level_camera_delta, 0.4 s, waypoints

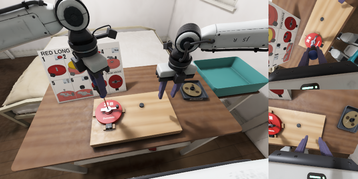R 147 399 303, 0 100 0, 99 0 15, 48. L -133 332 279, 0 100 0, 69 0 -72, 29. Base. Head -8 50. Camera 1346, 0 77 64, 100 0 0

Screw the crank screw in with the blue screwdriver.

R500500500 L500505500500601500492 B500500500
